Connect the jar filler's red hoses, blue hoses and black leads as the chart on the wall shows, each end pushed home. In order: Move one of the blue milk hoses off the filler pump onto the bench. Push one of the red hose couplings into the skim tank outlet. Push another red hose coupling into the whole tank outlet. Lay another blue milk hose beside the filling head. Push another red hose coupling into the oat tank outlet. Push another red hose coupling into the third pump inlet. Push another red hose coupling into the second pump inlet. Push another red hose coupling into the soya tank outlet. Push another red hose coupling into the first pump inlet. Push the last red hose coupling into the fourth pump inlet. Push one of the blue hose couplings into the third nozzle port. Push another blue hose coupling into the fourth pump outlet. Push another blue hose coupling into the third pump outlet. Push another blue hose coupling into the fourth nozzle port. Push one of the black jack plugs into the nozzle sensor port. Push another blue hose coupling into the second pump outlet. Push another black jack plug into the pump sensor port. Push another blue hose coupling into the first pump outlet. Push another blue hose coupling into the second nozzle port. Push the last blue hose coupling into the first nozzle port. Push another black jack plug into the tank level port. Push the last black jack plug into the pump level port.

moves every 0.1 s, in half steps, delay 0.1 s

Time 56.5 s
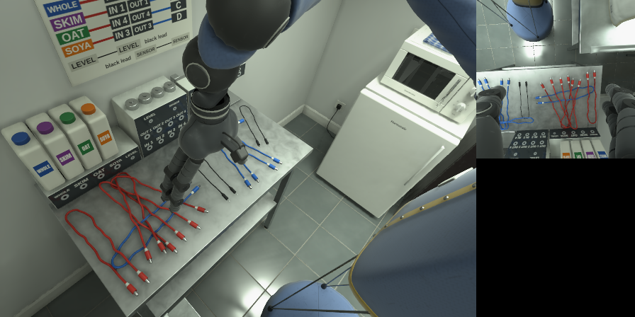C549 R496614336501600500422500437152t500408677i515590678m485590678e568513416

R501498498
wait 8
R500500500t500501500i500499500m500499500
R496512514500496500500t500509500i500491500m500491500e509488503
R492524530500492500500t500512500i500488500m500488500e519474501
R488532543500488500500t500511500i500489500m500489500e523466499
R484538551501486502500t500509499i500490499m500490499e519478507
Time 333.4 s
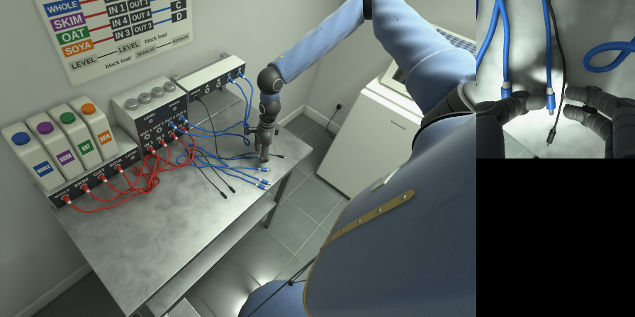C549 R548716440506600500495501600023t500477659i515522660m485522660e619575493

R499478421500506506500e474504497
R497484428499504504500e472502498
R498488446499504504500
R500492471
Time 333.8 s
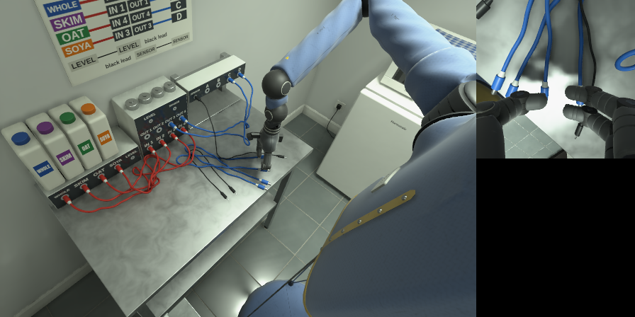C549 R547710425501600500499500600023t500477659i515522660m485522660e612573493

hold
hold
hold
R497518497500498494500
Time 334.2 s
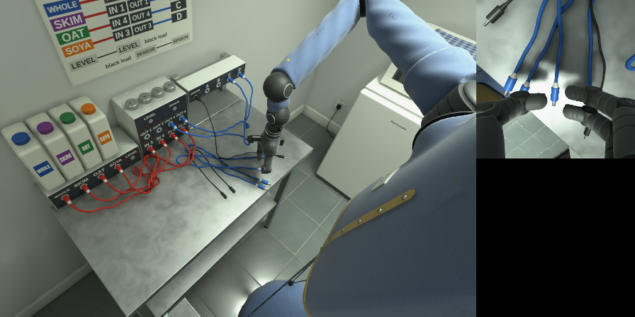C549 R547709422500600500500500600023t500477659i515522660m485522660e611573493

R495536497500498487500
R496538499501498489500
R500530500
R502526499
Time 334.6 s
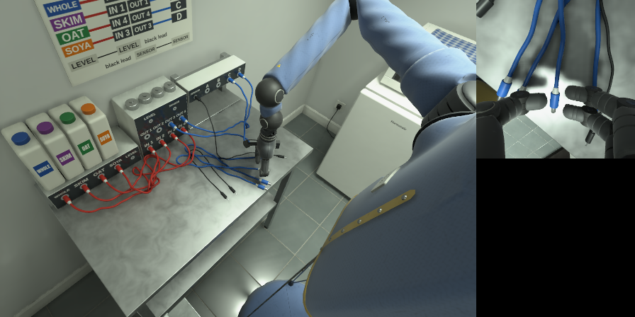C549 R547716422506600500499500600023t500477659i515522660m485522660e603577492

R502522499t500503500i500497500m500497500
R502514499t500502499i500498499m500498499
R501504502t500505497i500496498m500496498
R499500502500498500500t500505497i500496499m500495498
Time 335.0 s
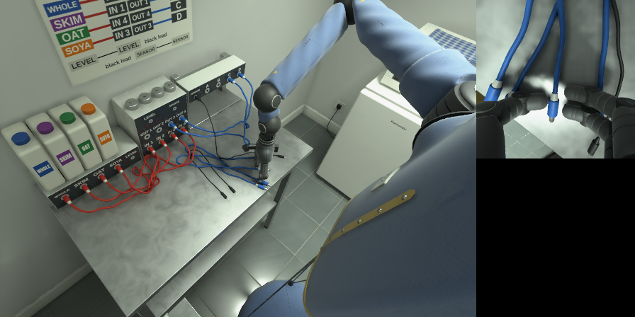C549 R547721423506600500499500600019t500479659i515520659m485520660e603580492

R500498500m500496499
Ri500497500
Rt500501500
Rt500505499i500496499m500496499
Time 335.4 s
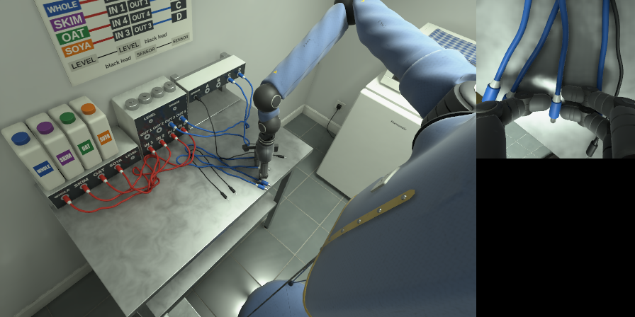C549 R547721423506600500498500600012t500483656i515517658m485517659e604580492

Rt500508497i500494498m500492497
Rt500509496i500493497
Rm500492497
Rt500508496m500492497
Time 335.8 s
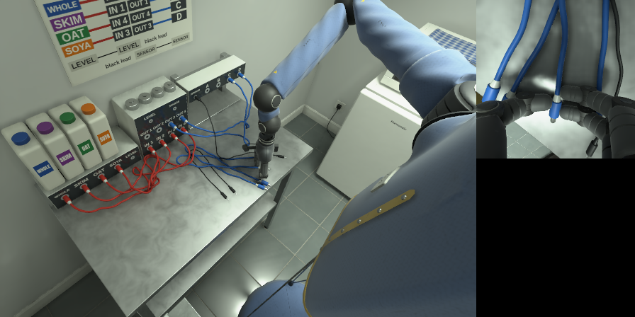C549 R547721423506600500498500600008t500484656i515515658m485516659e604580492

Ri500493498
hold
Rt500509496m500491496
R499494498i500493497
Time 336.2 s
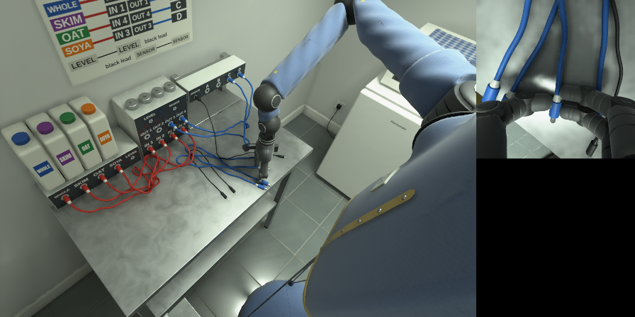C549 R547721423507600500498500600008t500485657i515514659m485516659e604580492

R499474496500502494500
R495452497500506485500e467460493
R480440498497524484500
R464438498496546487500
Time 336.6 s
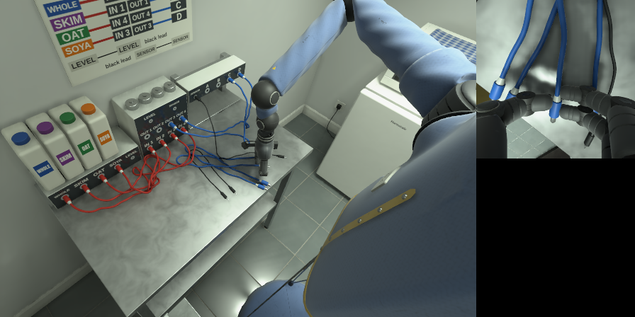C549 R547716424511599500500500600008t500485657i515514659m485516659e600576491

R458440500494562487500
R452442502493570490500
R451442502491572492500e521480502
R451442502491572492500
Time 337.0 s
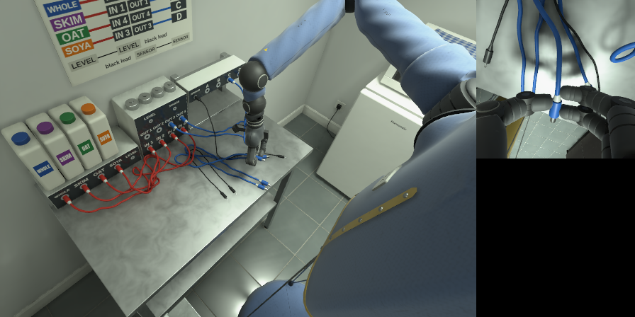C549 R538703424518598489543502590008t500485657i515514659m485516659e599570491

R451440502490572495500
R450442501489572497500
R452450502489574499500
R452458502492572500500e553508509
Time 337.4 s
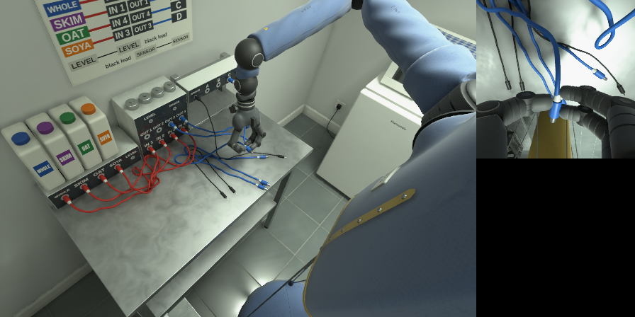C549 R526690424511596474584505554008t500485657i515514659m485516659e607567492

R450464501492574502500e547512504
R448470499495574504500e546516507
R449480499497574505500e534520502
R449488497502574506500e522516504
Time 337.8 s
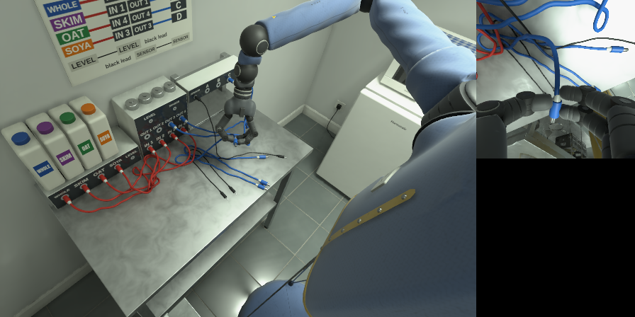C549 R515683425494594468600507500008t500485657i515514659m485516659e616569493

R447494497504574505500e500514500
R445498498505574503500
R444502494505574503500
R444502494507574502500
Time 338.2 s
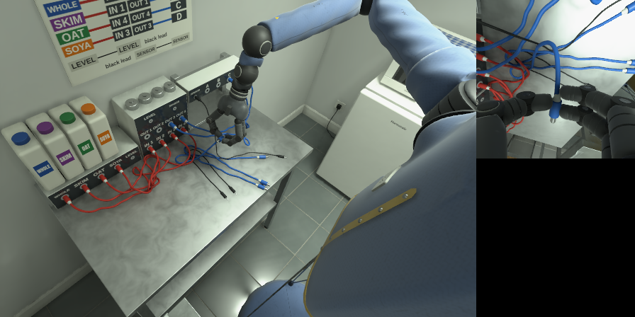C549 R502682426476595479584509446008t500485657i515514659m485516659e614572493

R444502496506576500500e426500489
R443502497506574500500e407494482
R442502495506574498500e394490476
R442502495505574496500e379488466
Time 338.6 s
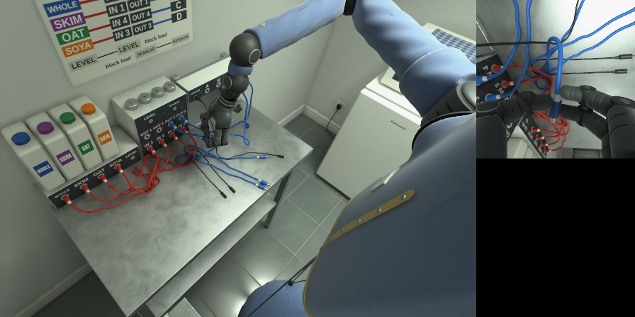C549 R489683426470595499542512410008t500485657i515514659m485516659e597572490

R442502495507574496500e375492459
R441500497507574496500e377490452
R443504497505572494500e381492446
R443502497504570493500e380462434
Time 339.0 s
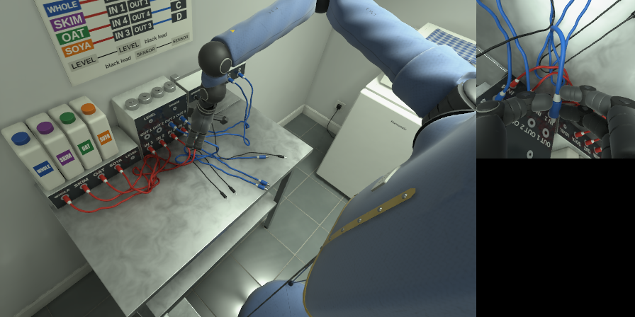C549 R476684426477596517487515402008t500485657i515514659m485515659e570569482

R440510502502566491500e380432421
R438518510501558489500e388430415
R444526523496540487500e416448429
R455534530492516488500e449484457
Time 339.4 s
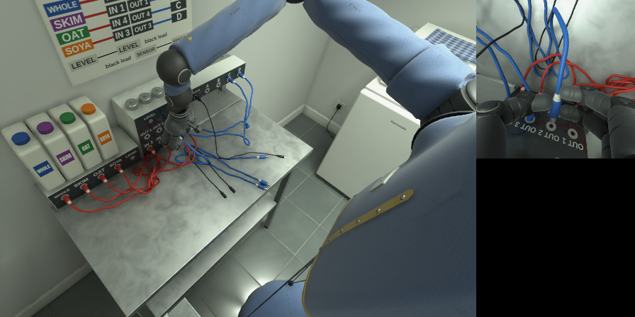C549 R463687428495597525443518420008t500485657i515514659m485515659e545557465

R466532533493504490500e468514476
R473530527493500492500
R484518515
hold
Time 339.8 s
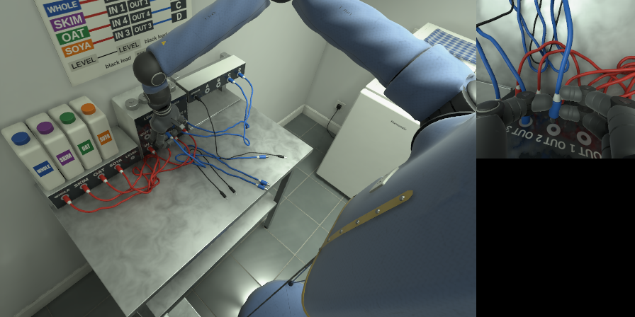C549 R455695435506598520438519424008t500485657i515514659m485515659e536557458

R500496494500500500500
hold
hold
hold
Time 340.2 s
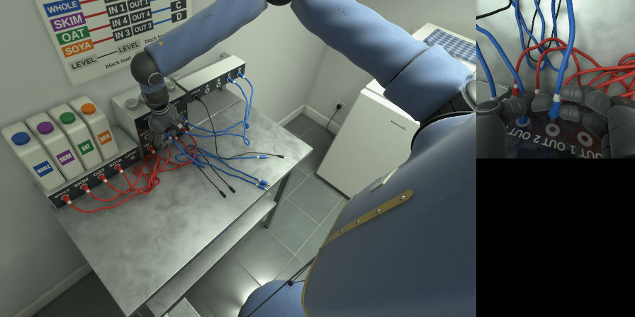C549 R454696435506598519438519423008t500485657i515514659m485515659e535558458

hold
hold
R502498499
hold
hold
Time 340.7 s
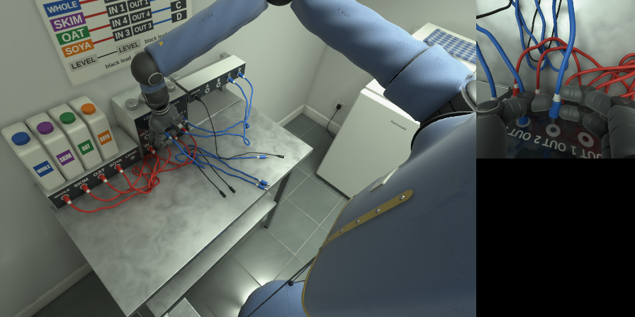C549 R454696436506598519438519423008t500485657i515514659m485515659e536558458

hold
R494498500
R487500504502498501500
R483500507
R481500508502500501500
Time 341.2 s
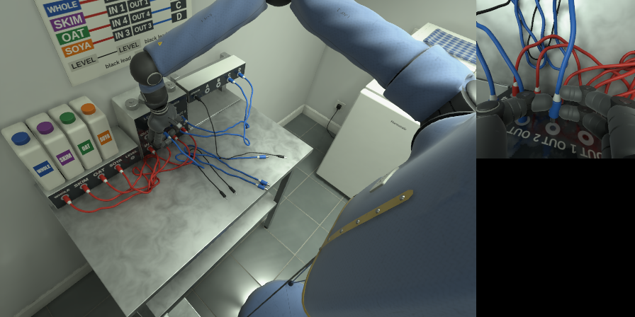C549 R453696437506598520439519423008t500485657i515514659m485515659e535558458

R486502508
R490504507501500502500
R492500507
R495496504
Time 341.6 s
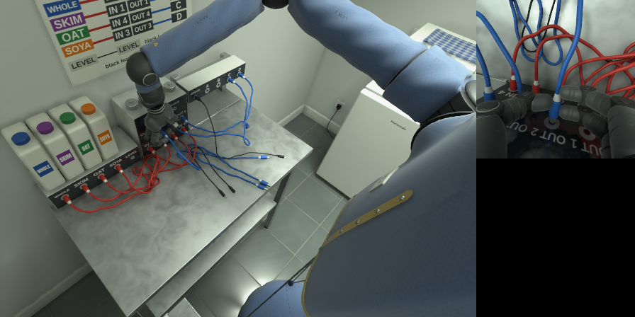C549 R449697439505598520439519423008t500485657i515514659m485515659e534560457

hold
hold
hold
hold
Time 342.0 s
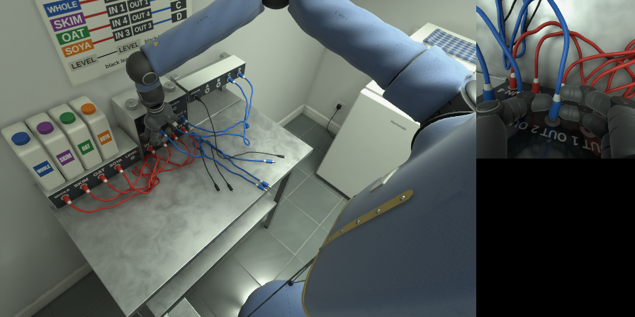C549 R449697440505598520439519423008t500485657i515514659m485515659e534560457

R494496502t500511494i500491496m500490496
R488496508t500512493i500490495m500489495
R486496510m500488495
R486496510t500512493
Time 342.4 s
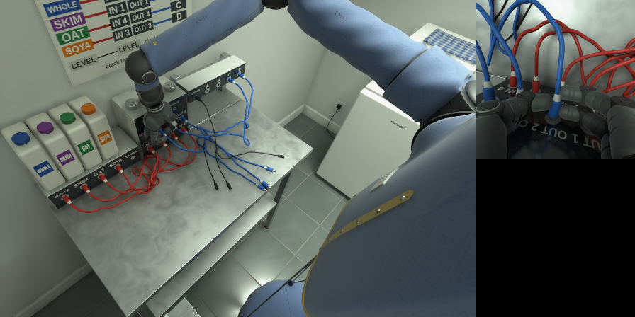C549 R448697441505598520439519423007t500485657i515514659m485515659e533560456

R488496510
Ri500490495
hold
hold
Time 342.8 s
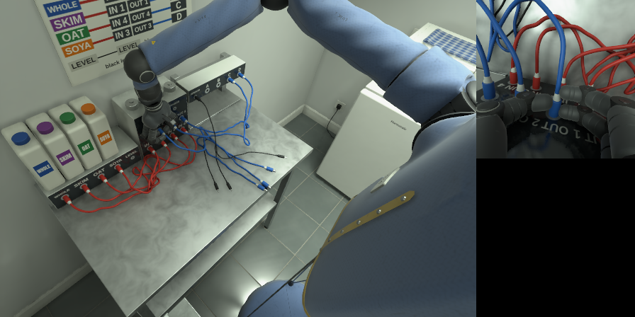C549 R447697442504598520439519423007t500485657i515514659m485515660e533561456

R498498499t500511494i500491496m500490495
R501498496t500503498i500498499m500497498
Rt500495501i500505501m500504500
Rt500492502i500508501m500507500
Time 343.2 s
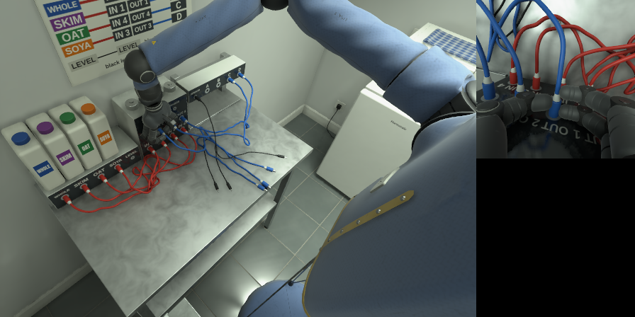C549 R447697442504598521439519423008t500484657i515514659m485515660e533560456

Rt500492502i500508501m500507500
Rt500494501
Rt500498500i500502500m500502500
R503492495
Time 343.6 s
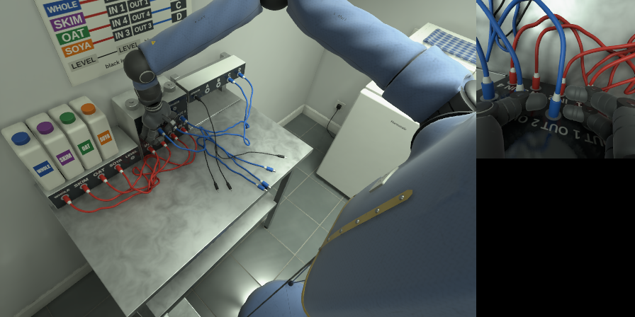C549 R447697442504598520439519423024t500476659i515522660m485522660e533561456

R505476488e499486496
R512460478
R535454464500492500500
R560458457500478500500
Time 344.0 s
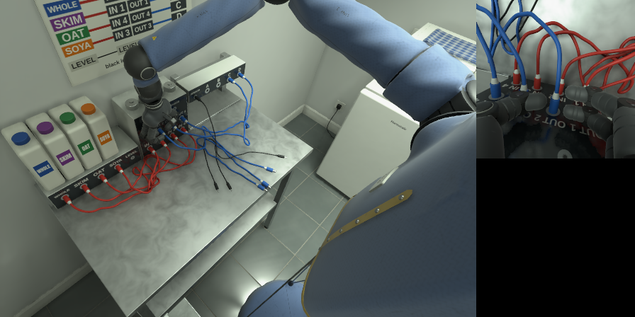C549 R449692438504598521439519423024t500476659i515522660m485522660e534557456

R576472475498454499500e558466539
R584490495495434497500e576470550
R587498505495426497500e588476557
R588500507495422497500e595482557
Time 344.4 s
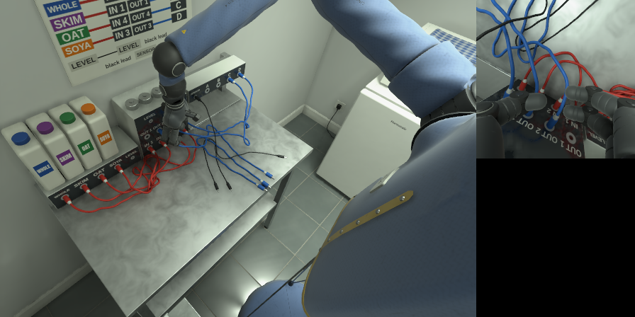C549 R465687434497598519474517405024t500476659i515522660m485522660e547548464

R587498505495422497500e595486553
R585496506497424497500e596488548
R587496505497422497500e597490544
R585498506496422495500e596494540
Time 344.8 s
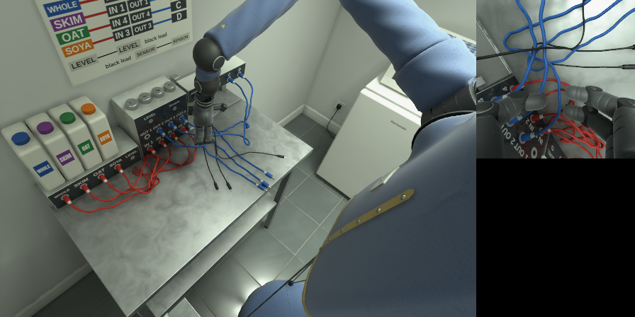C549 R484687436489599512532515407024t500476659i515522660m485522660e567544475

R583500506496424495500e592498535
R585502506498424494500e588498530
R583502506499424496500e590510529
R579506505499426496500e600554539
